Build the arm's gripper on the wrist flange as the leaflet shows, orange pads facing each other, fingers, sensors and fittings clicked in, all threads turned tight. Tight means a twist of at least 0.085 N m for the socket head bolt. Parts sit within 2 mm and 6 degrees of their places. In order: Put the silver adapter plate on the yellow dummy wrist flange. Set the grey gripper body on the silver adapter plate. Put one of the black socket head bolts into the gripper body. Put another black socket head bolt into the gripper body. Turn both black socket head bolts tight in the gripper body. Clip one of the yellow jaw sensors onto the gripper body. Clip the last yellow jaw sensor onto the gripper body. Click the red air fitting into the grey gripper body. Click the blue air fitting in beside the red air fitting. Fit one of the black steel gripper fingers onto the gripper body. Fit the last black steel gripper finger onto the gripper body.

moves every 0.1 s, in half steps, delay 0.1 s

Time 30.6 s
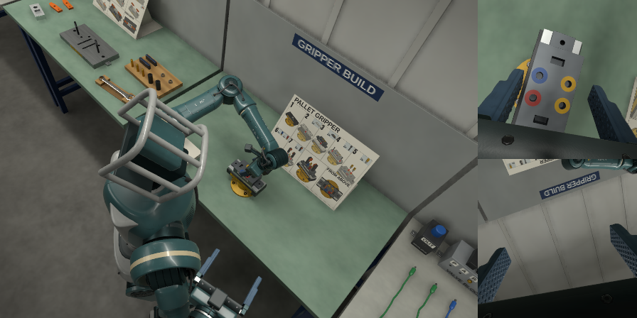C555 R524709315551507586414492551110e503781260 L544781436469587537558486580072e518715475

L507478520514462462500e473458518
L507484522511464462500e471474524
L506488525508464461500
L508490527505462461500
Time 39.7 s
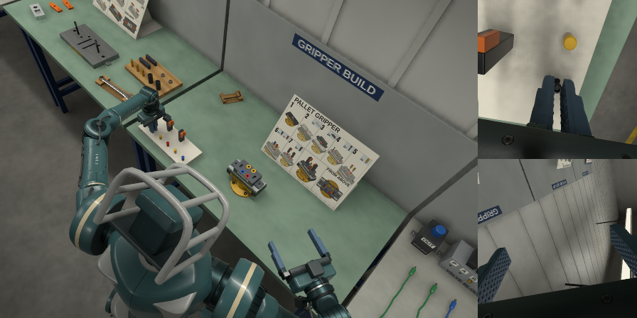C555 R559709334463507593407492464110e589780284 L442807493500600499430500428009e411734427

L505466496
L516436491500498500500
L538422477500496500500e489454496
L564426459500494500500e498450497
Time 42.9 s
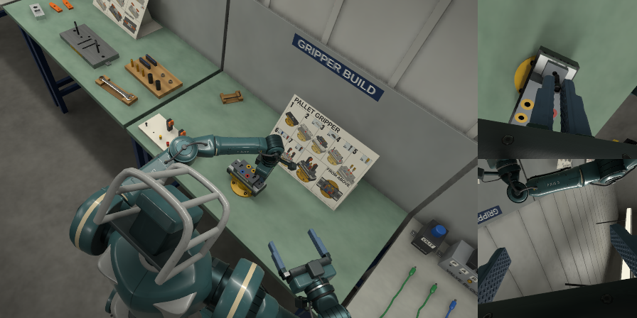C555 R559709334463507593407492464110e589780283 L557781421502600499447500415009e483722406

L495518504498500497500
L497520502
L498520501
L500516500
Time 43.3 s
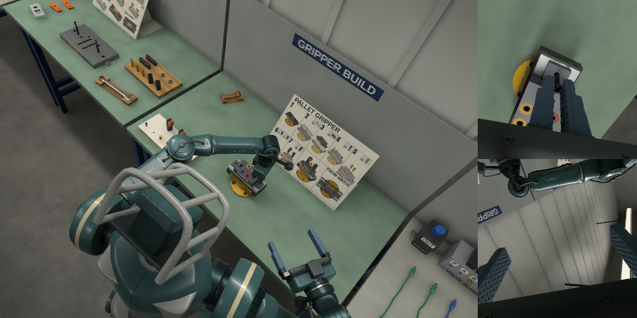C555 R559709334463507593407492464110e589780283 L556785422503600498447500415009e481724408

L500512500
hold
hold
hold
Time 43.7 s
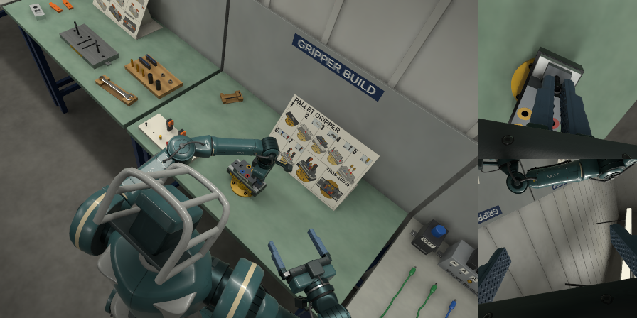C555 R559709334463507593407492464110e589780283 L556786422503600498447500415009e481724408

L502508499
L502514499
L500516500
L499516498499500498500
L500512497
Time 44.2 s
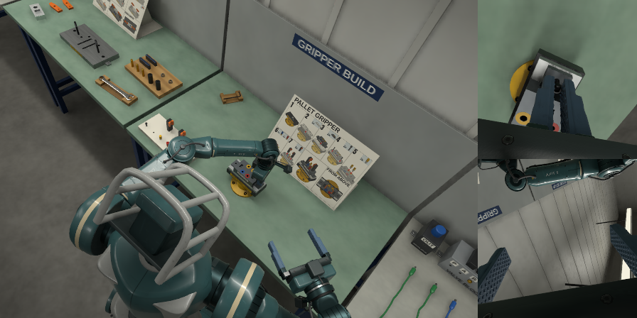C555 R559709334463507593407492464110e589780283 L557789421504600498447500415009e481726408

L503506498
L503502500
L501502502
L498500501
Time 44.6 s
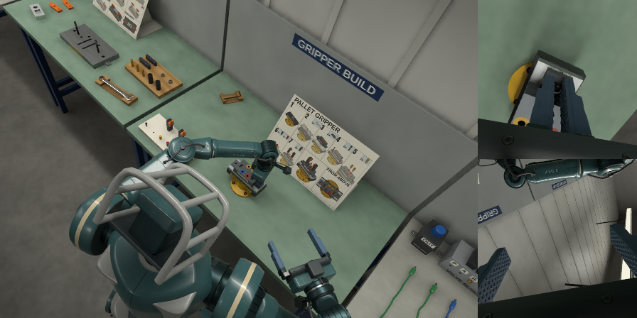C555 R559709334463507593407492464110e589780283 L557790422504600498447500415009e481727408

L496500501e498492504
L496500498
L498502497
L499504496500508503500
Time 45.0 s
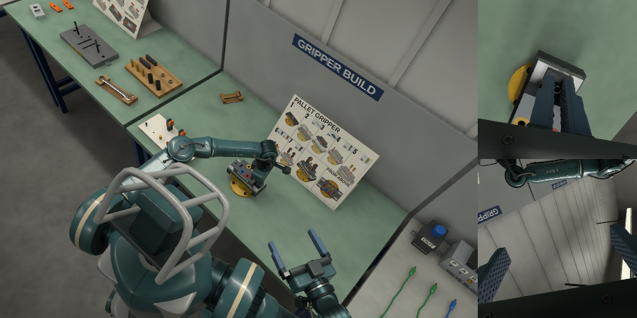C555 R559709334463507593407492464110e589781284 L556791421505600498447500415009e481726409

L500504497500518503500
L500502497498530501500
L499502498498536501500
L499502498500538500500
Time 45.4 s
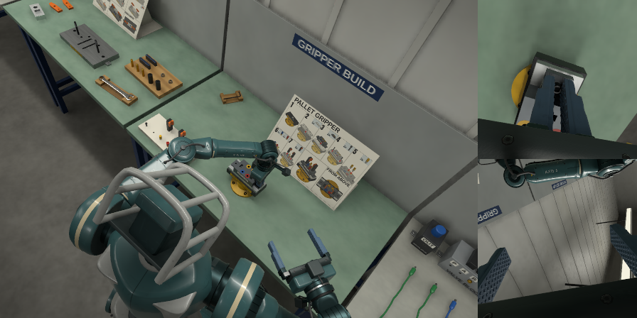C555 R559709334463507593407492464110e589781284 L556791421503600497434500425009e482727408

L499502498500536500500
L499496498498530501500
L499490498498522501500
L499490498500512500500
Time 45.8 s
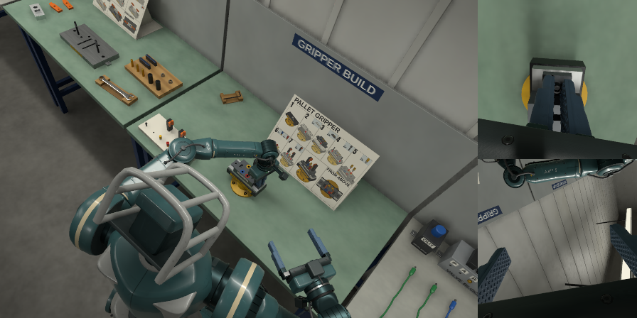C555 R559709334463507593407492464110e589781284 L556791421502600496417500444009e482727407

hold
hold
L499490498500500500510
L499490498500500500507
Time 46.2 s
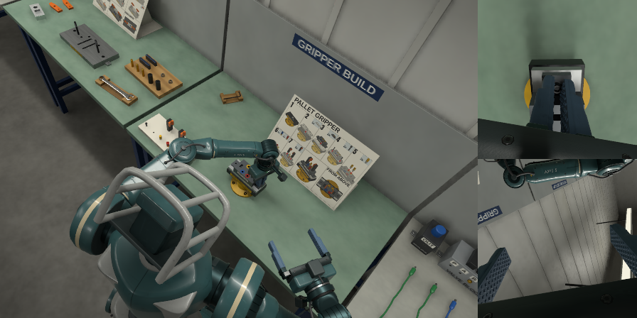C555 R559709334463507593407492464110e589780284 L556791421502600496415500447009e482727408

hold
hold
L501500502
L501492502
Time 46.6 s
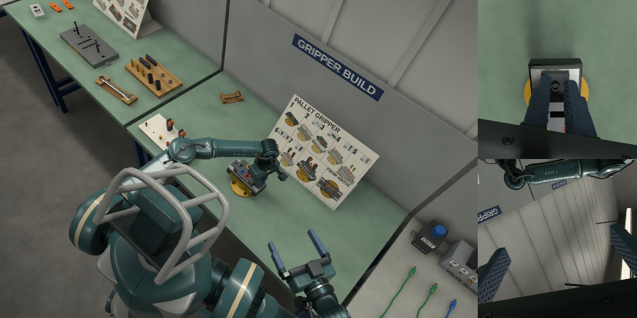C555 R559709334463507593407492464110e589781284 L556789421502600496415500447016e482726407

L500482500500498500500
L492468506500484500500
L481458512500468500500
L468462521500454500500
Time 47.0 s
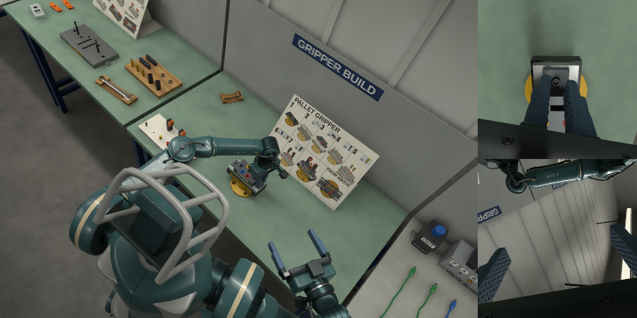C555 R559709334463507593407492464110e589781284 L555784422503600496420500440016e479722409

L456472531501448502500
L443482538501446502500
L434488542500444500500
L429490546500444500500
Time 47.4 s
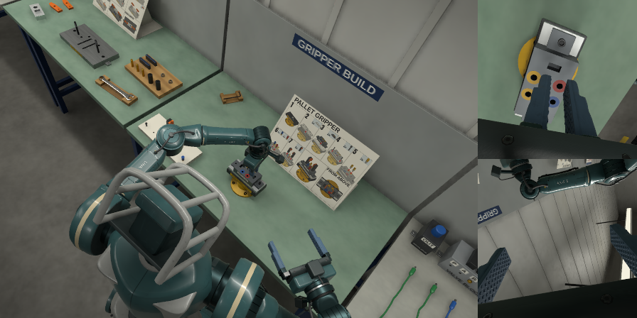C555 R559709334463507593407492464110e589781284 L544778429503600498450500414016e467717417

L428492547500446500500e433476528
L425494549500444500500
L421496552498444501500
L420498553498446501500
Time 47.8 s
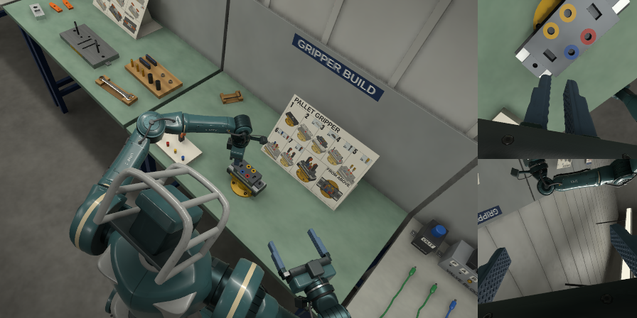C555 R559709334463507593407492464110e589780283 L528777440504600500490500400016e452713423

L418500554500446503500
L418500554501444502500
L418502554500444500500
L415504554500446500500
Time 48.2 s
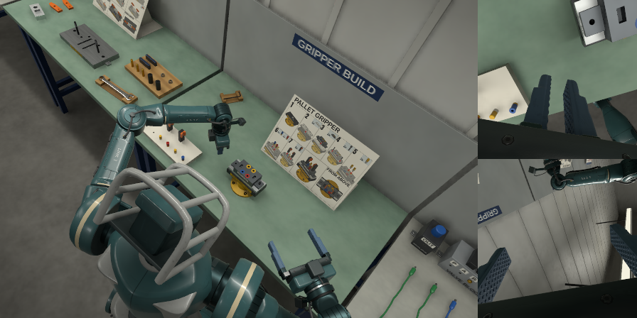C555 R559709334463507593407492464110e589780283 L510777452503600501532500405016e437712426

L414504555500446503500e444494502
L417504555500446503500e449494499
L418506554500446500500
L418510554500446500500
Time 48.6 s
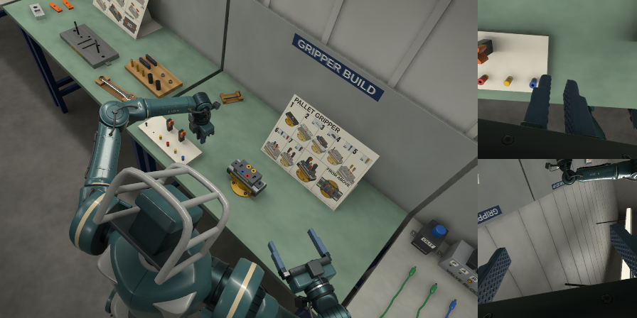C555 R559709334463507593407492464110e589781284 L491778464502600501568500427016e425711426

L417510555500444500500
L415510554498444501500
L417512553498446501500
L420514553501446502500
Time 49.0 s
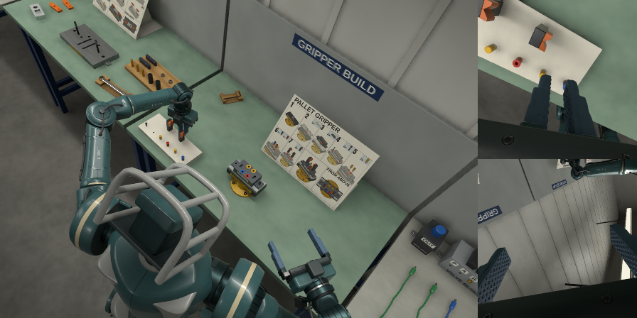C555 R559709334463507593407492464110e589781283 L473780476501600501592499462016e416714426

L420516553501446502500
L421516552500446500500
L422518549500444500500e493510500
L425520547500444500500e502514506
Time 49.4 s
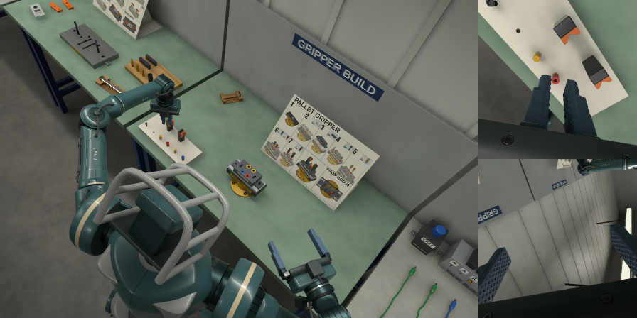C555 R559709334463507593407492464110e589780283 L455784487501600501600499503016e413717426

L431520547500446500500
L435528544500446500500
L442530539501446502500
L451534532501448502500
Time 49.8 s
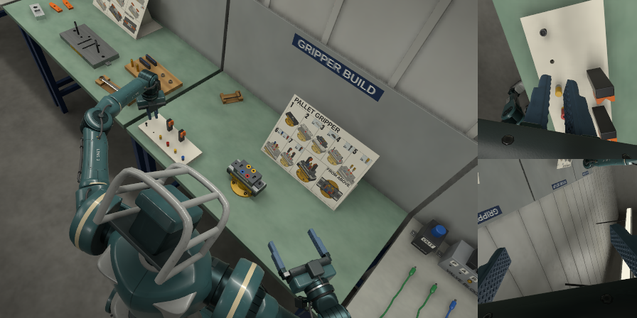C555 R559709334463507593407492464110e589780284 L440789497500600500590500544016e416724427

L462534523500452500500
L476530515500464500500
L489520508500478500500
L497510502
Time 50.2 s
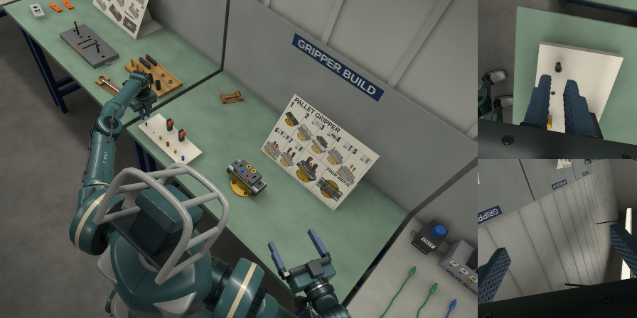C555 R559709334463507593407492464110e589780284 L432796502500600500571500570016e421731429

L500502500501498502500
hold
hold
L498504501500500500508
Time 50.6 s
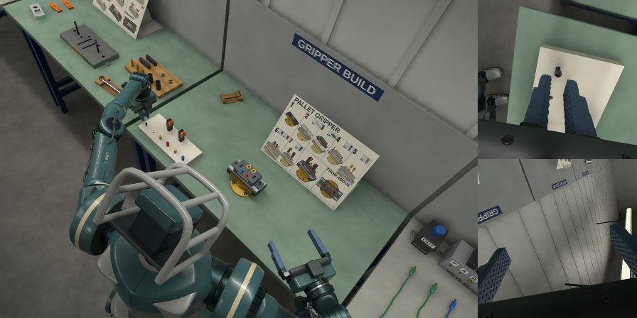C555 R559709334463507593407492464110e589780284 L432797502500600500569500572016e421731428

L501512502
L501522502
L501530502500502497500
L501534502
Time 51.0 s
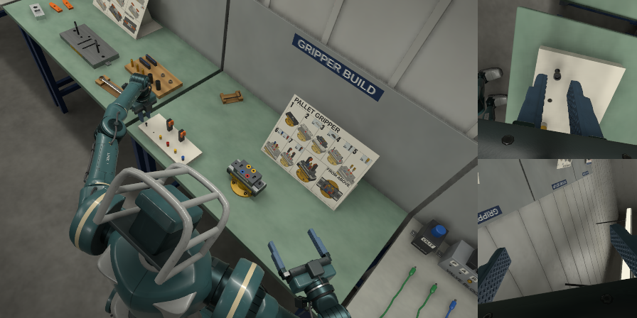C555 R559709334463507593407492464110e589780284 L432800502500600500569500572024e423734429

L502532499
L500524500
L498514501
hold
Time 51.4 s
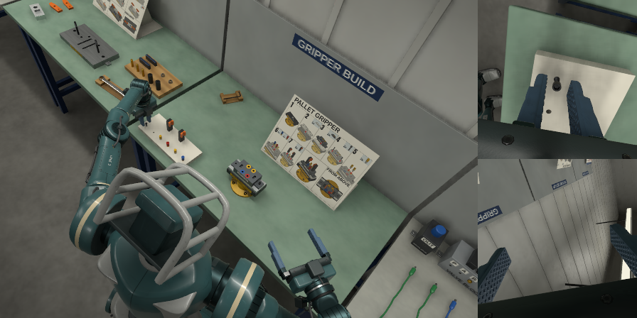C555 R559709334463507593407492464110e589780284 L432806502501600500570499572024e425738428

hold
hold
hold
R504496509495494504460 L500500500500500500476
R510490523492488509460
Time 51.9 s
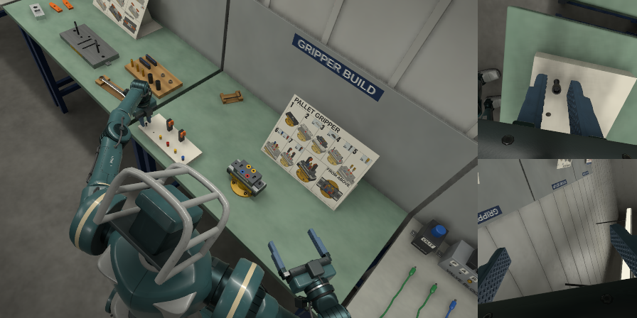C555 R559709335462508592408490462105e589780283 L432807502501600500570499572018e425738428

R518482547485478516460 L501492502
R521478572478472524460 L503480500
R520486593476472531460 L508456497500498500500
R515496606475476536460 L516434491
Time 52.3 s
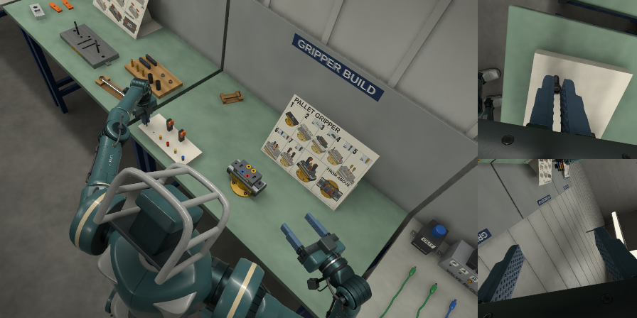C555 R563705350443513581420468449069e596769279 L433802502501600500569499572009e422734429

R509506611479484541460 L540424477499496498500
R500512610484492542460e522452499 L564428462499494498500
R495512606489498546466 L581440451500494500500
R495510599491506552500 L590450447500494500500
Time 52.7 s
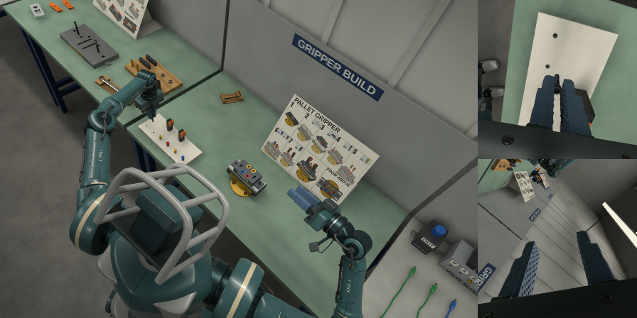C555 R564707374434504575440438449033e601758280 L446786495501600501567499574009e415720427

R497504585495512554500 L596460445500494500500
R500498573498516554500 L599466442497494500500
R505494559497518552500 L599472442497494500500
R510492550496520551500 L601474444500494500500
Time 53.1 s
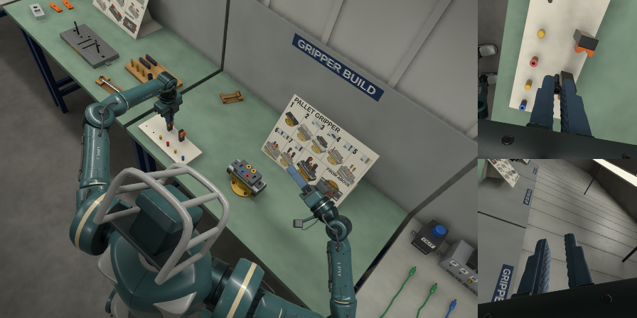C555 R565708391445482582464417458017e602760284 L467778482501600500563500578009e419713426

R514496545496522551500 L602478443500494500500
R516500541492522549500 L599482442499494498500
R514504532490518540500 L581488451
R510506523492512529500 L559492465500498500500
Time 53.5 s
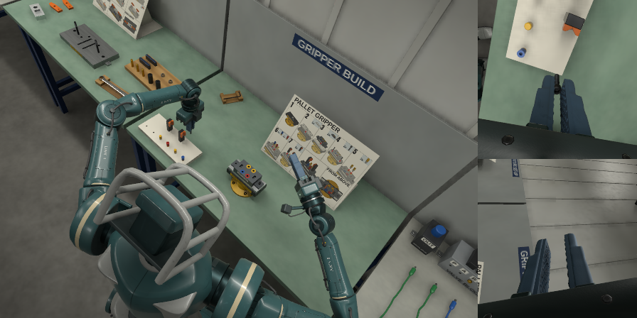C555 R569708400467472590489406467017e605748282 L488774470501600500560500580009e429709426

R507510520491510524500 L551496471500498500500
R512512519491510524500 L551496471500496500500
R514522525486514528500 L563496465499496498500
R514536535478516534500 L582494453499496498500
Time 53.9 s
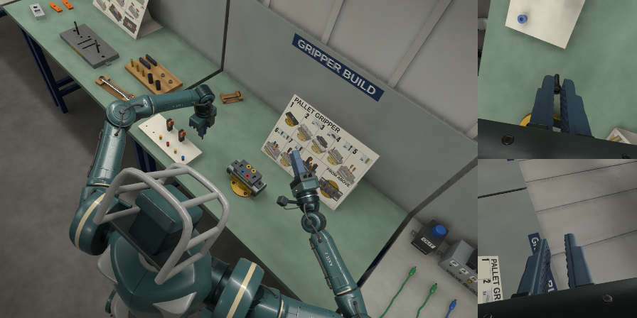C555 R571711405481473594506404474017e607738284 L501773463501600500558500582009e437708425

R511550542471516537500 L595498446500496500500
R507564542465516537500e506496548 L601504444502494499500
R501574542461516535500 L596512445502494499500
R493582540457514533500 L591520449500494500500
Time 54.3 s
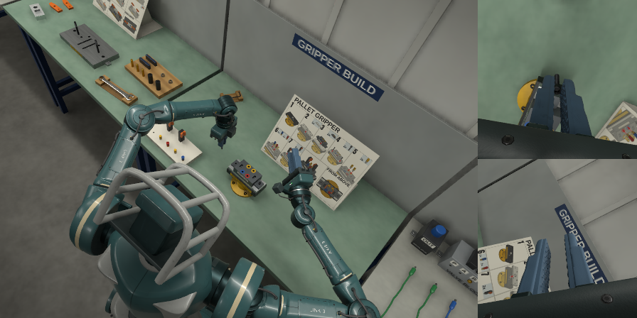C555 R573725414499495600531405495017e608736294 L522774451500600500555500584009e454709421

R485586536453510528500 L568526461500494500500
R481590532451508525500 L539528478500496500500
R478592527449508519500 L514520492
R474592522446506515500 L503508498
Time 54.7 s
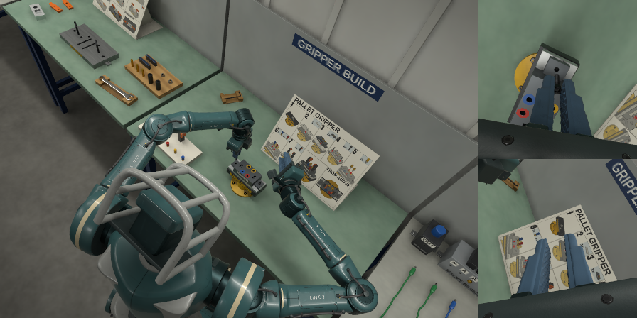C555 R570745421503531595549417526017e608734307 L532779445500600500552500586009e463713418

R474588515447506513500
R473586508447506510500 L500500500
R474582502446504508500 L500500500500498500500
R476576501445504507500e479482568 Le500500500
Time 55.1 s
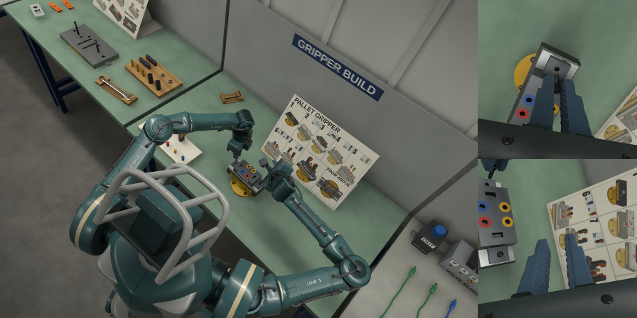C555 R564764423502567575557438554017e605732322 L532779445500600500551500586009e463713418

R479570496445506504500
R482562493445506504500
R486554491445508504500
R490546490447510503500
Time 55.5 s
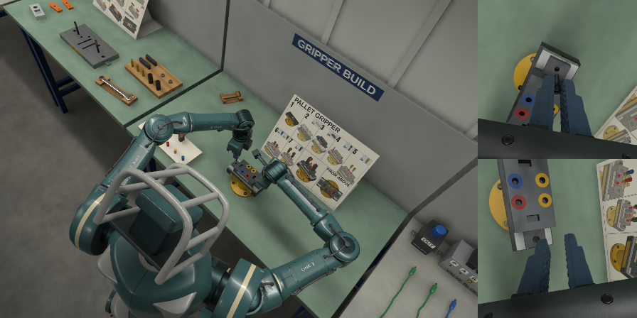C555 R559778422502591540562467571017e599729338 L532779445500600500551500586009e463713418

R493536490450510503500
R495526494452512503500
R496518495461512502500
R499510498474508502500
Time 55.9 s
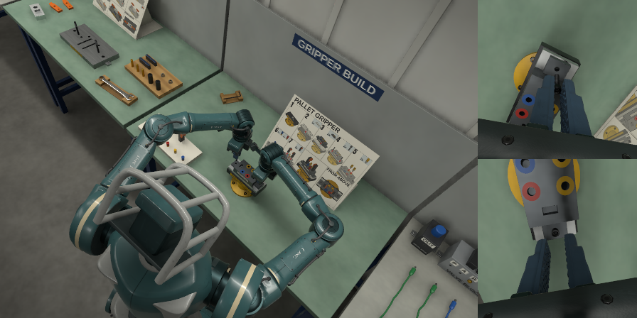C555 R558784421500600506568495573017e590729351 L532779445500600500551500586009e463713418

R500504500487504500500
hold
hold
hold
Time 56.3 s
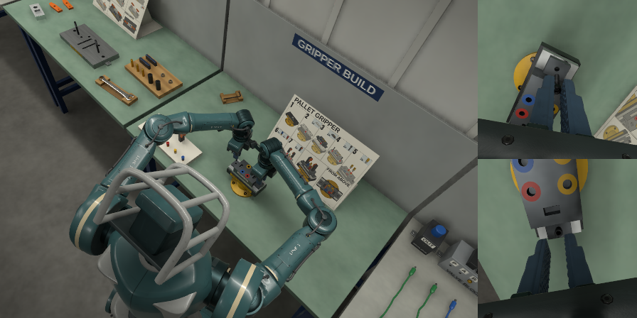C555 R558784420501600500570500572017e588729353 L532779445500600500551500586009e463713418

R500500500 L500506500499500498500
L498512501
L498518501497500500500
L498522501497500500500
L500522500
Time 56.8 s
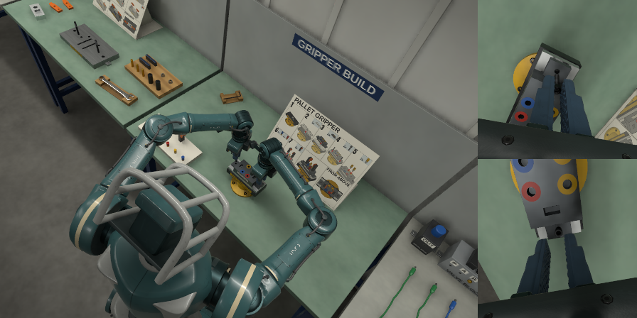C555 R558784420501600500570499572017e588729353 L532782445501600498551501586009e463715419

L500518500
L500514500
L500508500
L500504500
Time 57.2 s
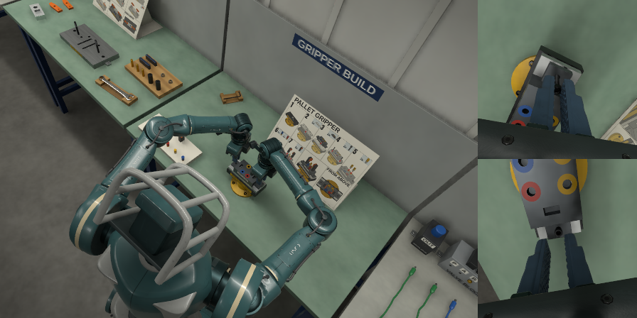C555 R558784420501600500570499572017e588730353 L532786446501600498551501586009e463717419

hold
hold
hold
L500506500
L500514500
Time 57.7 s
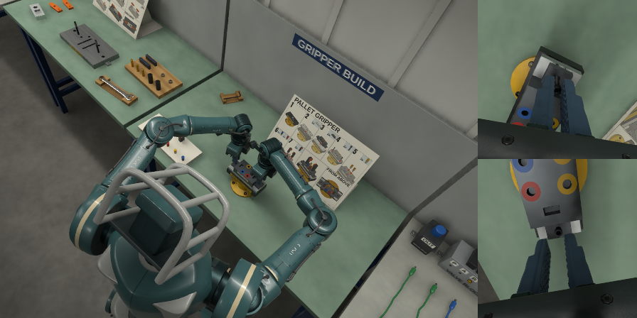C555 R558784420501600500570499572017e588730353 L532786445501600498551501586009e463717419

L500518500
L500516500
L502510499
L503504498
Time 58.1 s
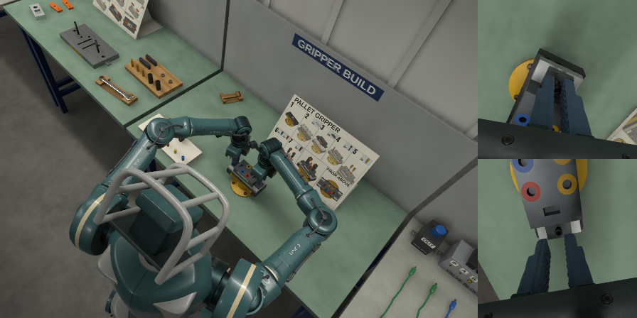C555 R558784420501600500570499572017e588730353 L532790445501600498551501586009e464719419

L503502500
L500502503
L500502503
L497500502
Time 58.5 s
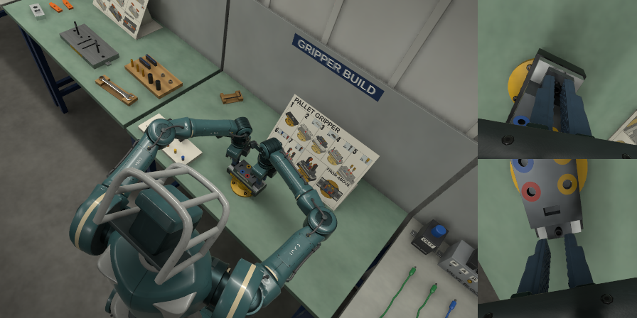C555 R558784420501600500570499572017e588730353 L532791445501600498551501586009e464719419

L496500501
L496500498500502500500
L499502498500510500500
L500504500500518500500
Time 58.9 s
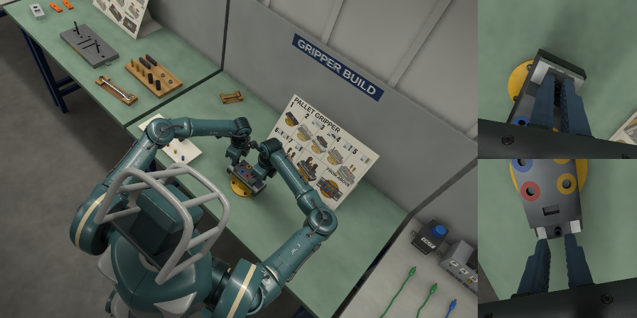C555 R558784420501600500570499572017e588729353 L532791445501600498553501585009e463719420

L500504500500528500500
L498504501500534500500
L498504501500538500500
L498502501501538502500
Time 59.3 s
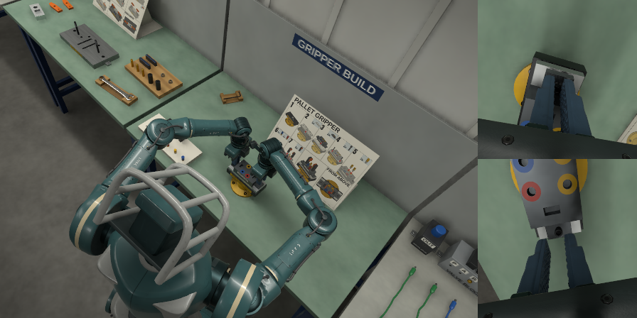C555 R558784420501600500570499572017e588730353 L532791446501600498570501572009e463720420

L498498501500530503500
L498492501498522501500
L498490501500512500500
hold
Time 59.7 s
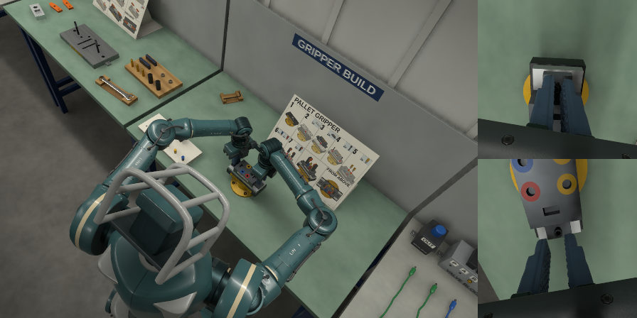C555 R558784421501600500570499572017e588730353 L532791446500600497583501555009e464721420

hold
R500502500498494501500 L498490501500500500510
R502506499500488503500 L498490501500500500506
R503512498500476503500 L500492500500494500500
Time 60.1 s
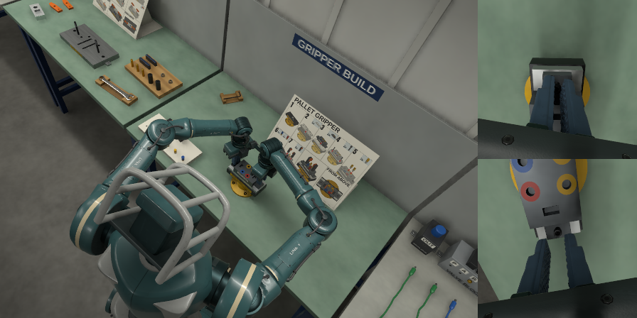C555 R558785421500600500567500574017e588730353 L532790446500600497584501555015e464720420

R506520501498468501500 L500502500501486502500
R504522502498468501500e501506502 L500504500501476502500
R501520502500470500500e500502500 L497502500500464500500
R501512502500480500500 L497500500502456499500
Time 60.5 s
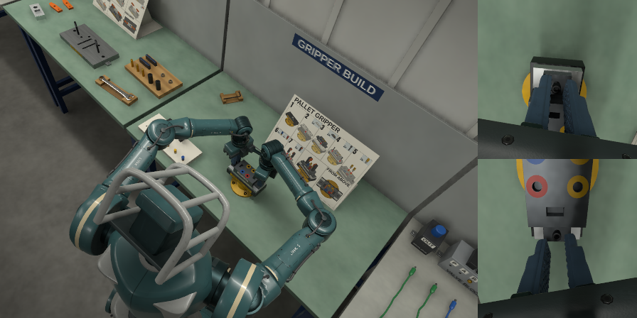C555 R559789421498600499549502587017e588732353 L532790446500600498575501566015e464720420

R500508500500488500500 L497502500503454500500
L497502500501456502500
L499502498500462500500
L499502498500472500500
